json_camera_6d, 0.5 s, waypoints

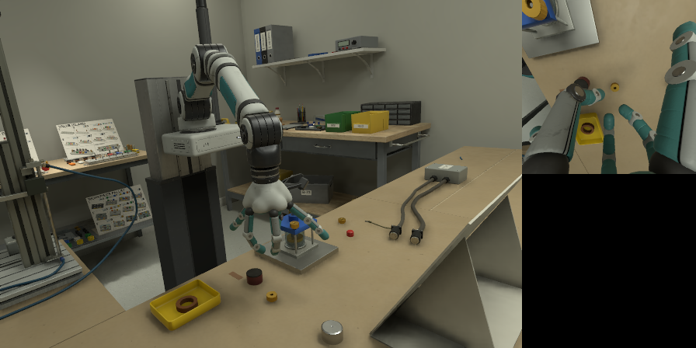R 23 155 751, 9 96 27, -38 28 -88, 33, tips 0 -24 147, 112 -36 129, 15 20 147, -14 20 146, -112 -36 130. Camera 465, -8 -97 -25
{"arm": {"position": [0.023, 0.155, 0.751], "rotation": [0.919, 0.028, -0.393, -0.384, 0.285, -0.878], "gripper": 0.033, "thumb": [0.000, -0.024, 0.147], "index": [0.112, -0.036, 0.129], "middle": [0.015, 0.020, 0.147], "ring": [-0.014, 0.020, 0.146], "little": [-0.112, -0.036, 0.130]}}

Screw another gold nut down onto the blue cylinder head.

{"arm": {"position": [0.020, 0.234, 0.749], "rotation": [0.990, -0.053, -0.131, -0.113, 0.259, -0.959], "gripper": 0.033, "thumb": [0.000, -0.024, 0.147], "index": [0.112, -0.036, 0.129], "middle": [0.014, 0.020, 0.147], "ring": [-0.015, 0.020, 0.146], "little": [-0.114, -0.037, 0.128]}}
